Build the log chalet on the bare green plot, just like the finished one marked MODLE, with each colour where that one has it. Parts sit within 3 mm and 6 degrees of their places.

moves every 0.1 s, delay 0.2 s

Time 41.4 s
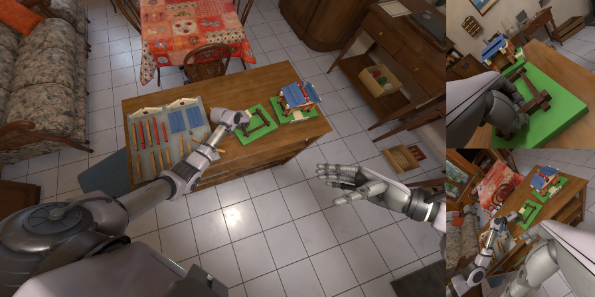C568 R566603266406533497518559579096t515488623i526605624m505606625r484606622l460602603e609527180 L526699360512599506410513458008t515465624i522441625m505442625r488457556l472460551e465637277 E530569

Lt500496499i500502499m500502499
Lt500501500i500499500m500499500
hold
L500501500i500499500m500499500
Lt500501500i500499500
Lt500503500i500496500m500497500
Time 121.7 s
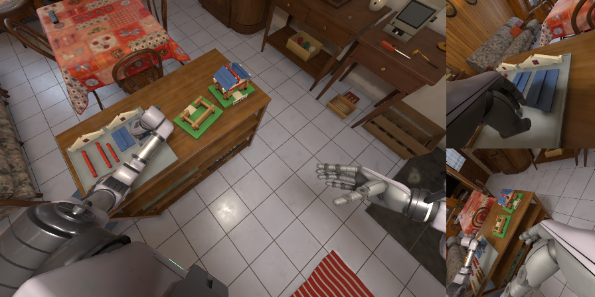C569 R567603268406533495516559579096t515488623i526605624m505606625r484606622l460602603e611528181 L397689344494600500600506493024t515473624i522434625m505434625r489460566l473462559e405643265 E530569

B489483565
L501500500500499501500 B490485559
L500500500 B492488547
B494491535
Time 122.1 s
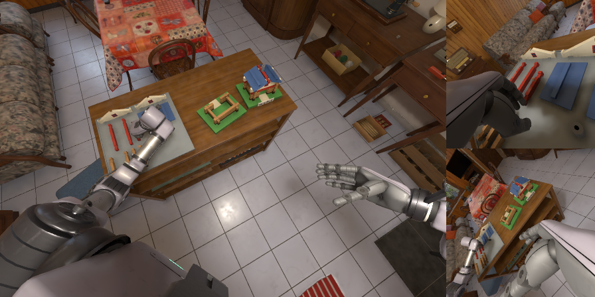C569 R565603268406533493515559580096t515488623i526605624m505606625r484606622l460602603e611527184 L394688341493600500600507496024t515473624i522434625m505433625r489460566l473462559e402642260 E530569

B496495518
hold
hold
hold
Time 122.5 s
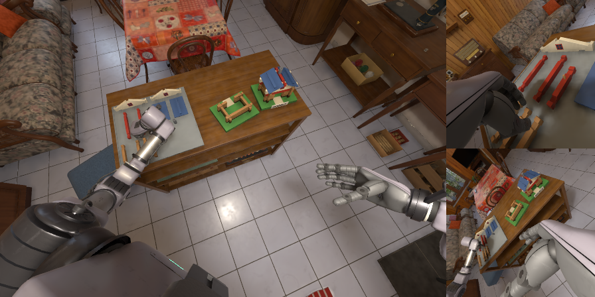C569 R571603268406533497518559579096t515488623i526605624m505606625r484606622l460602603e613528182 L402688348493600501599507492024t515473624i522434625m505433625r489460566l473462559e407642267 E530569

hold
hold
L493501494500501500500
L484503487
L471505477500502500500
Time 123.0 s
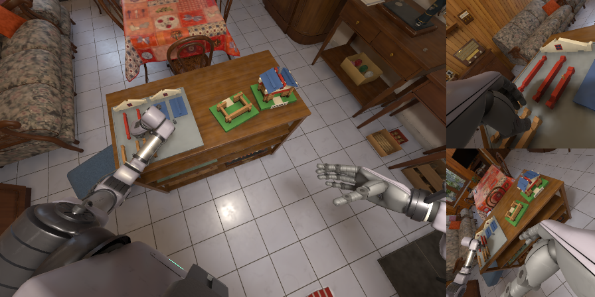C569 R571603268406533497518559579096t515488623i526605624m505606625r484606622l460602603e613528182 L402688348493600501599507492024t515473624i522434625m505433625r489460566l473462559e408643267 E530569

L462506469500500500500
L456507464500489500500
L454507463500477500500
L458506467500471500500
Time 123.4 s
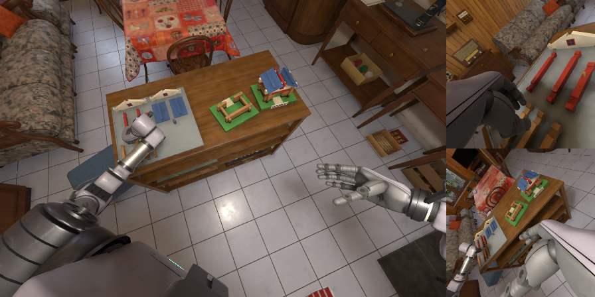C569 R571603268406533497518559579096t515488623i526605624m505606625r484606622l460602603e613528182 L388691337493600501599507492024t515473624i522434625m505434625r489460566l473462559e386633257 E530569

L466506473499471500500
L477507482499481500500
L487508490499492500500
L495506495
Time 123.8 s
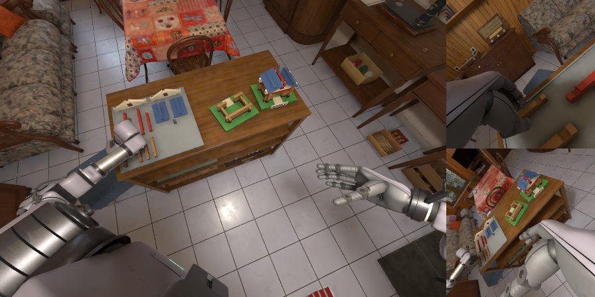C569 R571603268406533497518559579096t515488623i526605624m505606625r484606622l460602603e613528182 L373694324493600498596507529024t515473624i522434625m505433625r489460566l473462559e376623258 E530569

hold
L500500500500500500500
hold
L500501500
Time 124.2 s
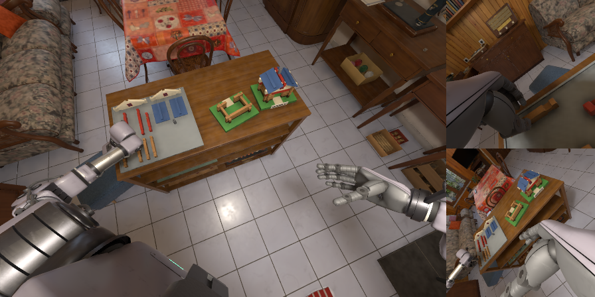C569 R571603268406533497518559579096t515488623i526605624m505606625r484606622l460602603e613528182 L369696321493600497593508536024t515473624i522434625m505433625r489460566l473462559e375621258 E530569

L500505501
L499510501
L500515500
L500516500
L500513500
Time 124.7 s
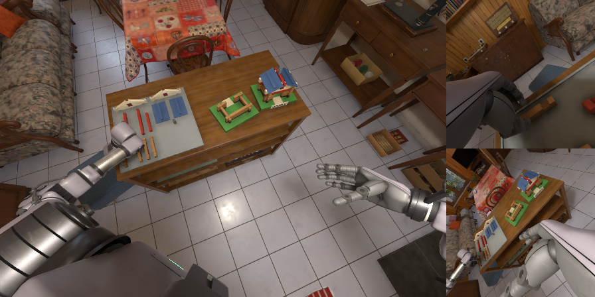C569 R571603268406533497518559579096t515488623i526605624m505606625r484606622l460602603e613528182 L369699322493600497593507536024t515473624i522434625m505433625r489460566l473462559e377624257 E530569

L500508500t500498500i500502500m500501500
Lt500495500i500505500m500505500
L500501500501501500500
Lt500496500i500505500m500505500
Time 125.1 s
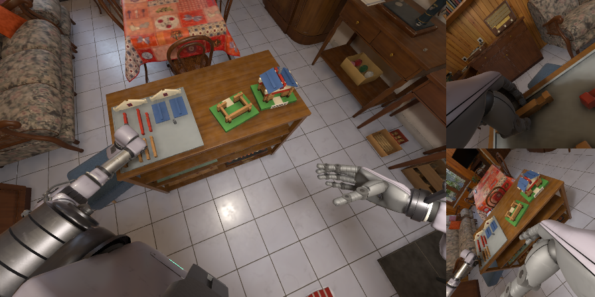C569 R571603268406533497518559579096t515488623i526605624m505606625r484606622l460602603e613528182 L369704321493600497593507535020t515471624i522436625m505435625r489460566l473462559e382629256 E530569

L500500500500500500500t500496500i500505500m500505500
L500500500t500496500i500505500m500505500
Lt500501500i500501500m500502500
Lt501490497i500505498m500504498r500500499l500500499
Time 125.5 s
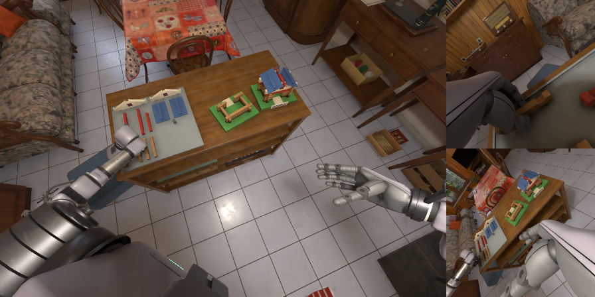C569 R571603268406533497518559579096t515488623i526605624m505606625r484606622l460602603e613528182 L369704322493600498593507535012t515467625i522441626m505441625r489460566l473462559e382629256 E530569

L500498500t502479492i499509496m500508495r500500497l500500497
L501490501t503471488i499513495m500512494
L505481502r500500497l500500498
L519476508500505500500i499514494r500500497l500500498
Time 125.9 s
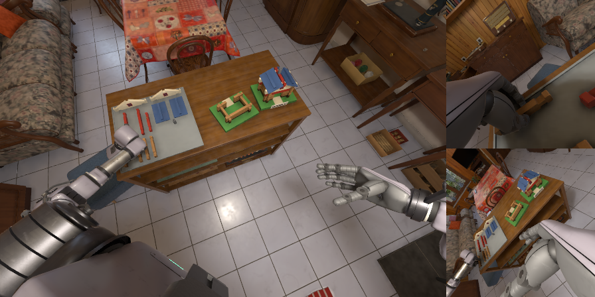C569 R571603268406533497518559579096t515488623i526605624m505606625r484606622l460602603e613528182 L369703322493600498593507535009t515466624i521442625m505442625r489459564l473462557e381628256 E530569

L534476516500512500500m500512494l500500498
L548481522500524499500t504474489r500500497l500500498
L554489524499534500500
L557494525500538500500r500499497l500499498
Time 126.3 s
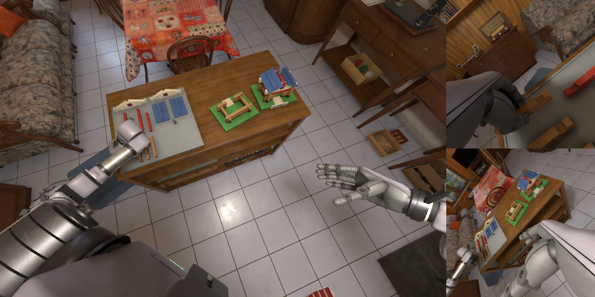C569 R571603268406533497518559579096t515488623i526605624m505606625r484606622l460602603e613528182 L383692328493600499599507516008t515465624i521442625m505442625r489459560l473462554e383630256 E530569

L558495526500540500500
L557496526500540500500
L559496527501541500500r500499498l500499498
L557496526501540500500
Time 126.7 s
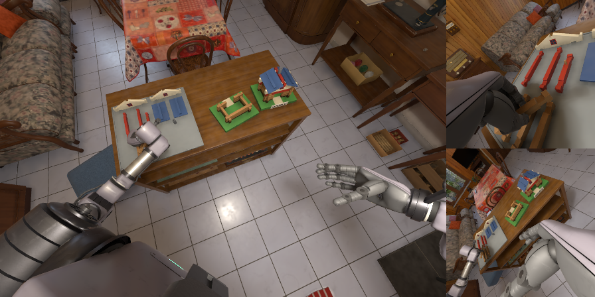C569 R570603268406533497518559579096t515488623i526605624m505606625r484606622l460602603e613528182 L405690338493600502593507465008t515465624i521442625m505442625r488459557l473461553e396641253 E530569

L557496526501540500500
L557496526501540499500
L557497526500540499500
L559496527500540499500
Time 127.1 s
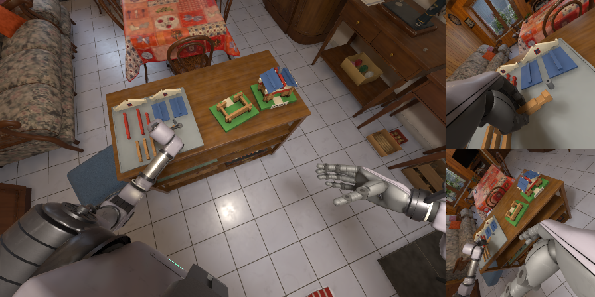C569 R571603268406533497518559579096t515488623i526605624m505606625r484606622l460602603e613528182 L430688349495600505557507418008t515465624i521442625m505442625r488458556l472460551e412648251 E530569

L559496527501540499500
L557496526501540499500
L556496526500540499500
L558495527500540499500
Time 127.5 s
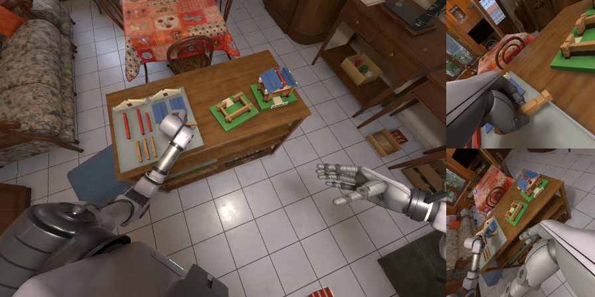C569 R571603268406533497518559579096t515488623i526605624m505606625r484606622l460602603e613528182 L459686362500600506493506400008t515465624i521442625m505442625r488458556l472460551e427650260 E530569

L558495527501540499500
L558495528501541499500
L557496527500539499500
L554496525500530499500
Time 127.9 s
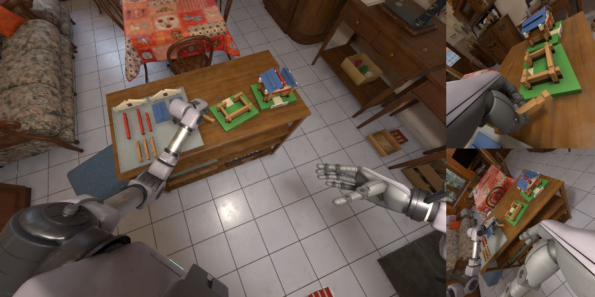C569 R571603268406533497518559579096t515488623i526605624m505606625r484606622l460602603e613528182 L481684372503600505443506418008t515465624i521442625m505442625r488458556l472460551e436647272 E530569

L548498522500521499500
L533503514500511500500
L517507507
L507506502
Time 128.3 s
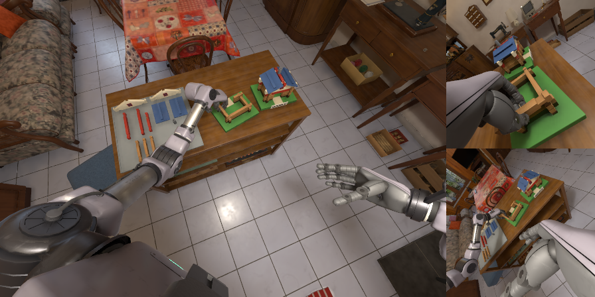C569 R571603268406533497518558579096t515488623i526605624m505606625r484606622l460602603e613528182 L504684383505600503415506448008t515465624i521442625m505442625r488458556l472460551e456632294 E530569

L502502501501500499500
hold
hold
hold
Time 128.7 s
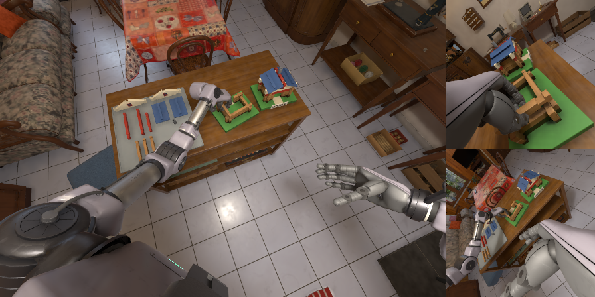C569 R571603268406533497518559579096t515488623i526605624m505606625r484606622l460602603e613528182 L505685384506600504415507448008t515465624i521442625m505442625r488458556l472460551e458631295 E530569

L500502500
L500505499500500501500
L500506499
L500505499
L500505500
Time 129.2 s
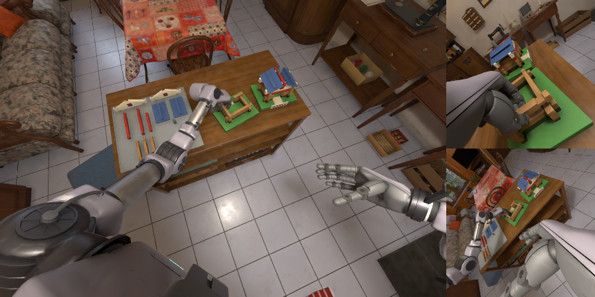C569 R571603268406533497518559579096t515488623i526605624m505606625r484606622l460602603e613528182 L505687384505600504415507448008t515465624i521442625m505442625r488458556l472460551e458631295 E530569

L500506500
L500505500
L500505500
L500504500
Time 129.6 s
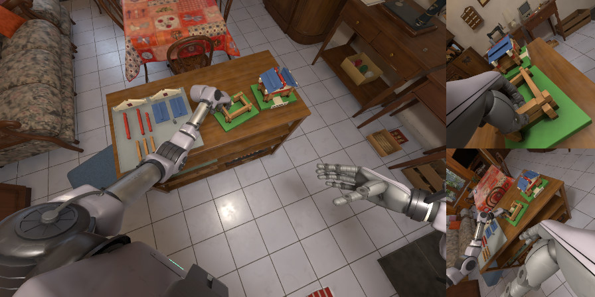C569 R571603268406533497518559579096t515488623i526605624m505606625r484606622l460602603e613528182 L505689384505600504415507448008t515465624i521442625m505442625r488458556l472460551e458631295 E530569

hold
hold
hold
L500500500
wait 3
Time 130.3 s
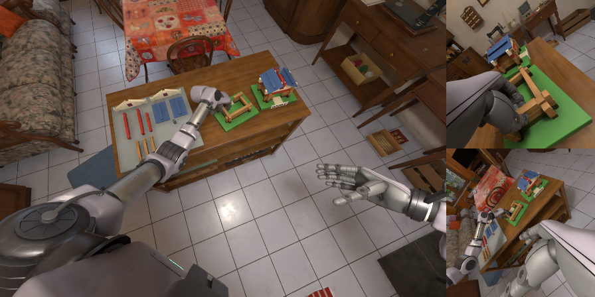C569 R571603268406533497518559579096t515488623i526605624m505606625r484606622l460602603e613528182 L505690384505600504415507448009t515466624i521442625m505442625r488458556l472460551e459631295 E530569

L500501500t503482494i499509497m500508497
L500502499t501496499i500502499m500502499
Lt500501500i500499500m500499500
hold
Li500499500m500499500
Lt500501500
Lt500503500i500497500m500497500
Lt500505500i501495500m500494500r500501504l500501503
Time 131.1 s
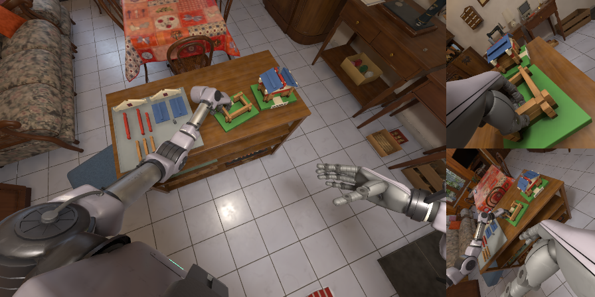C569 R571603268406533497518559579096t515488623i526605624m505606625r484606622l460602603e613528182 L505690383505600504415507448012t515467624i522440625m505440625r488458556l472460551e459631295 E530569

L500498500m500495500r500501505l501502505
L500495500t500502500m500498500r500501506l501502505
L499488500r500501506l500501505
L496481498r500501505
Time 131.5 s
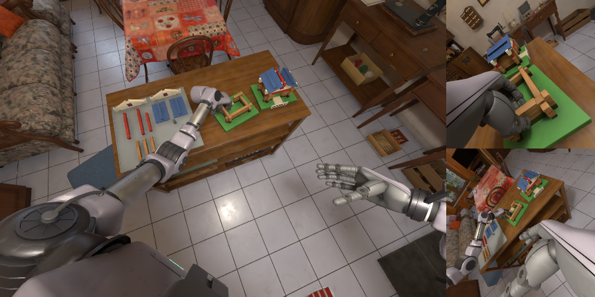C569 R571603268406533497518559579096t515488623i526605624m505606625r484606622l460602603e613528182 L505689383505600504415507448022t515472624i522435625m505435625r488459561l473463555e458631295 E530569

L481478491l500500502
L464480483l500500501
L451492476499502500500
L444501472499504500500
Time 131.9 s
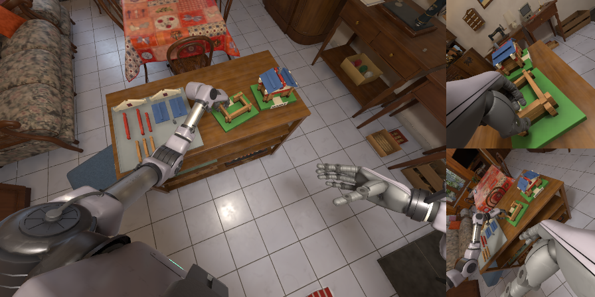C569 R571603268406533497518559579096t515488623i526605624m505606625r484606622l460602603e613528182 L500681381505600504415507448022t515472624i522435625m505435625r489460566l473463559e454634292 E530569

L441508471499504500500
L442510471499504499500
L442510472500504499500
L442511472500504500500
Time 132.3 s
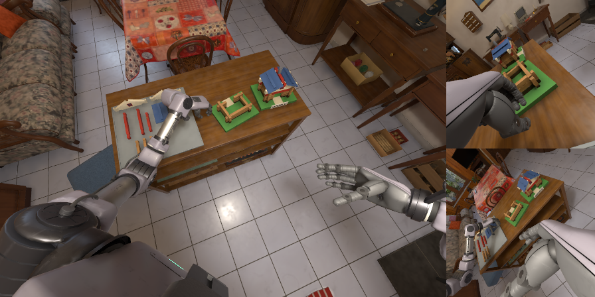C569 R571603268406533497518559579096t515488623i526605624m505606625r484606622l460602603e613528182 L476682369505600504413506452022t515472624i522435625m505435625r489460566l473463559e429641282 E530569

L441511471499504500500
L443510472499504499500
L441510471499504499500
L443510472499503500500
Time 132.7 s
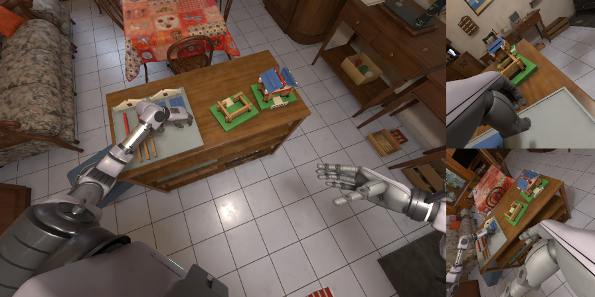C569 R571603268406533497519559579096t515488623i526605624m505606625r484606622l460602603e613528182 L450686356506600503410507457022t515472624i522434625m505435625r489460566l473463559e398635273 E530569

L445510473500503500500
L446510473500504499500
L450510475499503500500
L457509479499502500500
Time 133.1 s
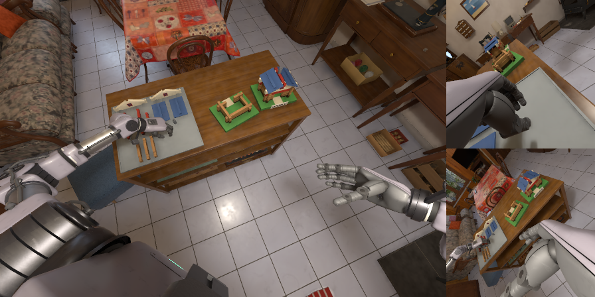C569 R571603268406533497518559579096t515488623i526605624m505606625r484606622l460602603e613528182 L422692342507600503407507463022t515472624i522434625m505435625r489460566l473463559e367603270 E530569

L470509485
L482508491
L493505495
hold
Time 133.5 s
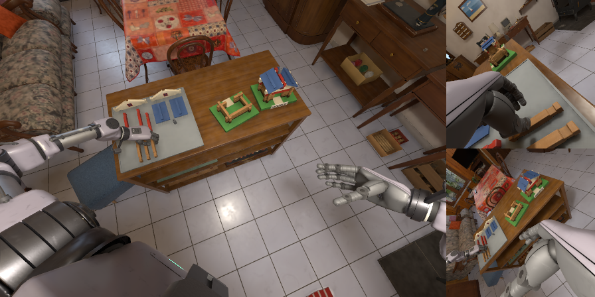C569 R571603268406533497518559579096t515488623i526605624m505606625r484606622l460602603e613528182 L408696335507600503407507465022t515472624i522434625m505435625r489460566l473463559e364592273 E530569

hold
hold
hold
L500505500
L500511500
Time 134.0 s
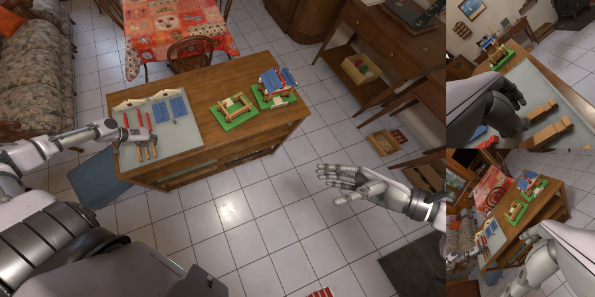C569 R571603268406533497518559579096t515488623i526605624m505606625r484606622l460602603e613528182 L407696335507600502407507465022t515472624i522434625m505435625r489460566l473463559e364592273 E530569

L501515499
L501515500
L500512500
L500508500t500499500i500501500m500501500
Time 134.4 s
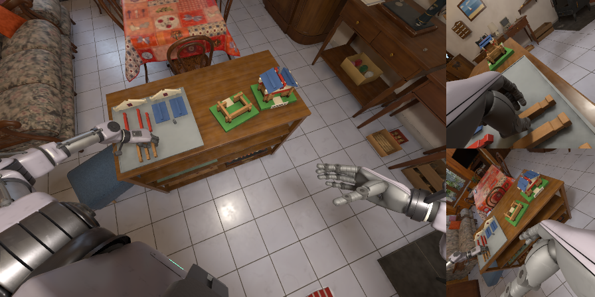C569 R571603268406533497518559579096t515488623i526605624m505606625r484606622l460602603e613528182 L407702335507600502407507465022t515472624i522434625m505435625r489460566l473463559e366602268 E530569

L500504500t500496500i500504500m500505500
L500501500t500496500i500504500
Lt500496500i500505500m500505500
Lt500496500i500505500m500505500
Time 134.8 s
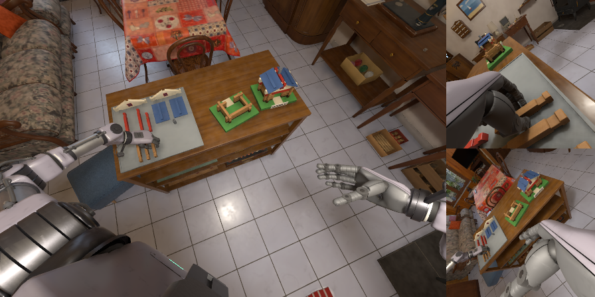C569 R571603268406533497518559579096t515488623i526605624m505606625r484606622l460602603e613528182 L407704335507600502407507465017t515470624i522437625m505438625r489460566l473463559e367606267 E530569

Lt500496500i500505500m500505500
Lt500501500i500505500m500499500
Lt501490497i500504498m500504497r500500499
L500499500t502479492i499508496m500509495r500500497l500500498
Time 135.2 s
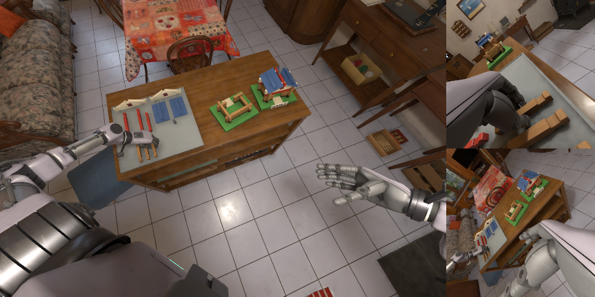C569 R571603268406533497518559579096t515488623i526605624m505606625r484606622l460602603e613528182 L407704335507600502407507465012t515468625i521442626m505442626r489460566l473463559e367605267 E530569

L503493502t504471488i499512495m500513494
L508486506i499513495r500500497l500500497
L518484514500498500500t503474489m500513494r500500497
L530484522500496500500l500500498
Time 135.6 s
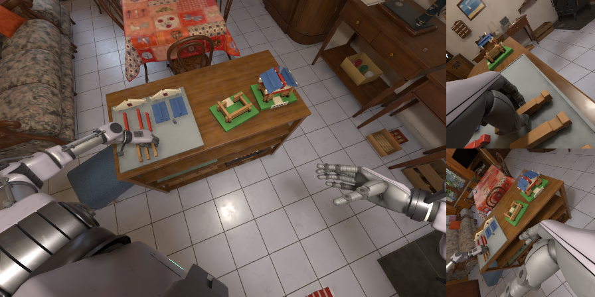C569 R571603268406533497518559579096t515488623i526605624m505606625r484606622l460602603e613528182 L408702335507600502407507465008t515465624i521442625m505442625r489460563l473463557e367604268 E530569

L539484528500494500500r500500497l500500498
L544482534501492500500
L544483534501491500500r500499497l500499498
L545483534500490500500
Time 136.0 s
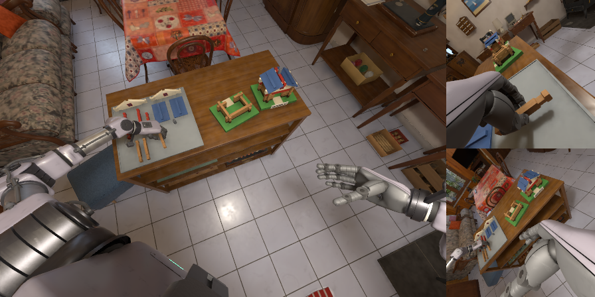C569 R571603268406533497518559579096t515488623i526605624m505606625r484606622l460602603e613528182 L424693348506600503410507457008t515465624i521442625m505442625r489460559l473463554e373613269 E530569

L540485531500492500500
L534487526501494500500r500499499l500499498
L526491519
L516495512
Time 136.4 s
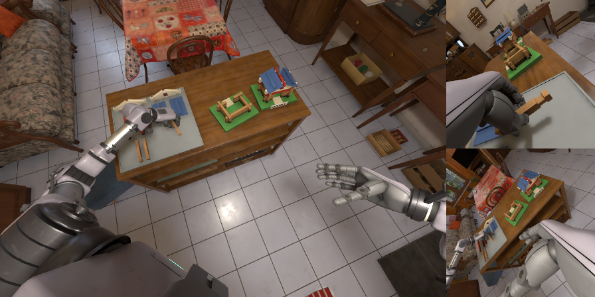C569 R571603268406533497518559579096t515488623i526605624m505606625r484606622l460602603e613528182 L441687360506600503415507447008t515465624i521442625m505442625r488459557l473462553e386626272 E530569

L508497507
Lr500499499l500499500
L499500499500499500500
hold
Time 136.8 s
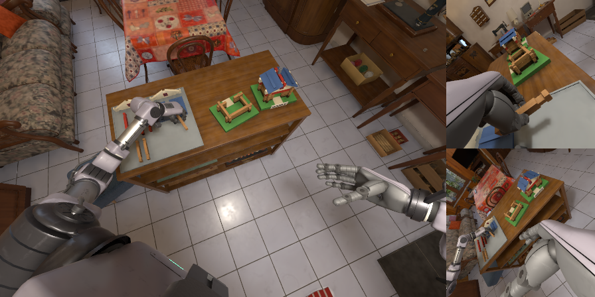C569 R571603268406533497518559579096t515488623i526605624m505606625r484606622l460602603e613528182 L447685365506600504416507446008t515465624i521442625m505442625r488458556l472461551e396632276 E530569

hold
B500500499
B503502490
B509506473
B515510457
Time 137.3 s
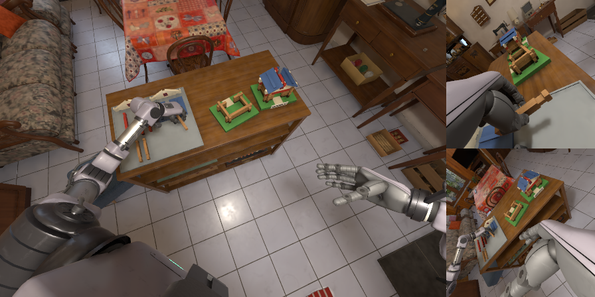C569 R571603268406533497518559579096t515488623i526605624m505606625r484606622l460602603e613528182 L447685364506600504417507445008t515465624i521442625m505442625r488457555l472460551e395632275 E530569

B520512445
B521512441
B519512444
B516510454
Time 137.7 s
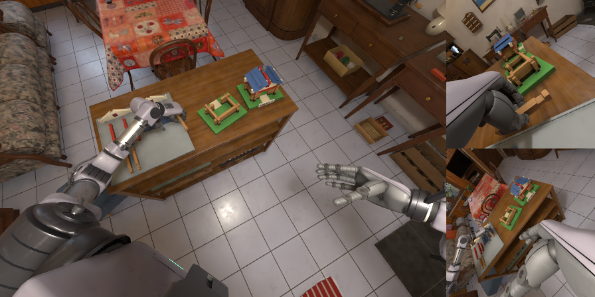C569 R567600263406533502522559578096t515488623i526605624m505606625r484606622l460602603e605525173 L448682365506600503414507449008t515465624i521442625m505442625r488457555l472460551e394629282 E530569

B510507469
B504502487
hold
hold
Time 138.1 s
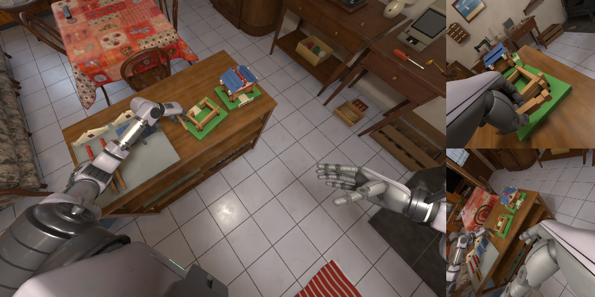C568 R570602268406533497519558579096t515488623i526605624m505606625r484606622l460602603e613527182 L446684365506600504417507445008t515465624i521442625m505442625r488457555l472460551e395631276 E530569

hold
Lt503475490i499514494
hold
hold
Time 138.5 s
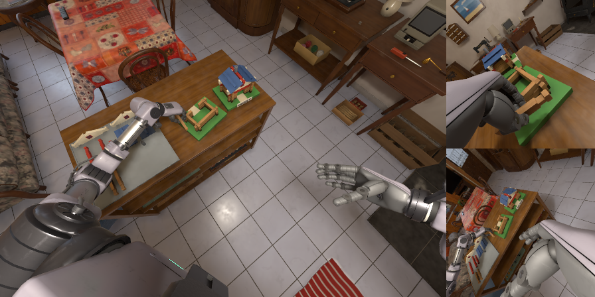C568 R569602269406533496517559579096t515488623i526605624m505606625r484606622l460602603e613527183 L444684363506600504417507444008t515465624i521442625m505442625r488457555l472460551e394631274 E530569

L503493502
L508487506
L518487516500498500500
L529490524500495500500
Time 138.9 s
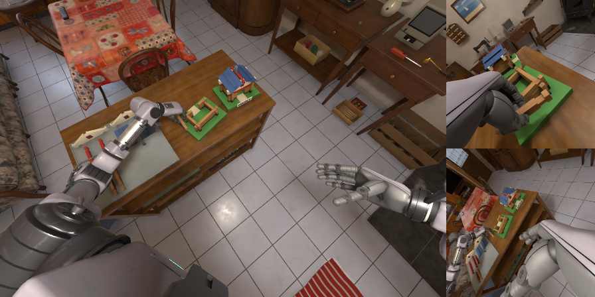C568 R569602269406533496517559579096t515488623i526605624m505606625r484606622l460602603e613527183 L445683364506600504417507444008t515466624i521442625m505442625r488457555l472460551e394631274 E530569

L539495530500492500500
L543500534500491500500
L545503535501490500500
L543505534501490501500
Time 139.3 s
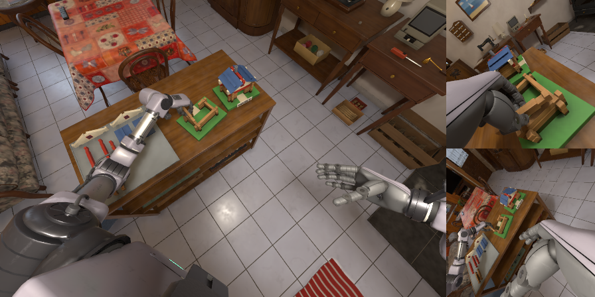C568 R569602269406533496517559579096t515488623i526605624m505606625r484606622l460602603e613527183 L459679376506600504423507437008t515466624i521442625m505442625r488457555l472460551e417637284 E530569

L541506532501492501500
L533506527501494501500
L521508518
L511509509
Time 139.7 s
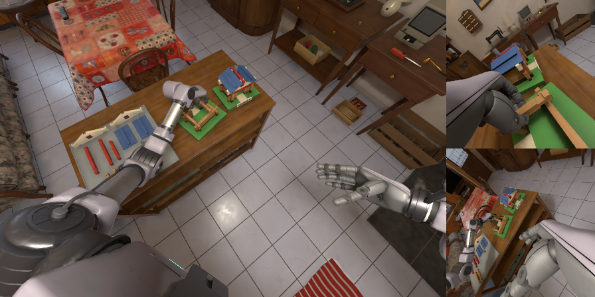C568 R569602269406533496517559579096t515488623i526605624m505606625r484606622l460602603e613527183 L475681389505600504431507428008t515466624i521442625m505442625r488457555l472460551e437634292 E530569

L504507503
hold
hold
hold
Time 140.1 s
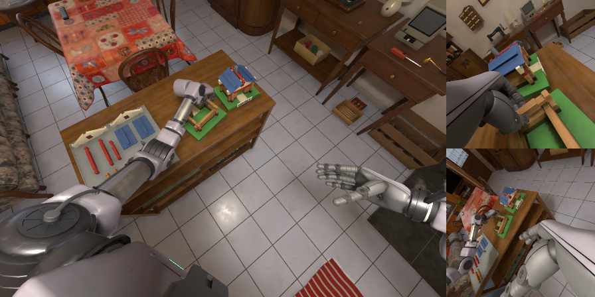C568 R569602269406533496517559579096t515488623i526605624m505606625r484606622l460602603e613527183 L481684394505600505432507427008t515466624i521442625m505442625r488457555l472460551e445630296 E530569

L499502500
L499504500
L499505500500501501500
L500505500
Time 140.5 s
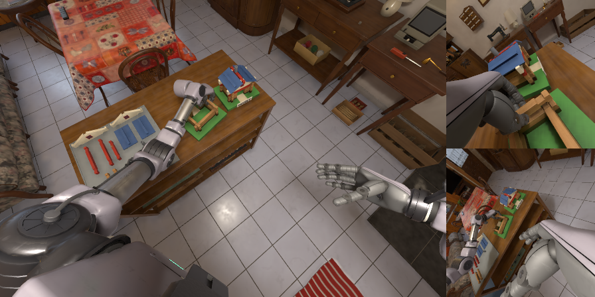C568 R569602269406533496517559579096t515488623i526605624m505606625r484606622l460602603e613527183 L481685394504600505433507426008t515466624i521442625m505442625r488457555l472460551e445630296 E530569

L501506500
L500506499
L500505500
L500505500
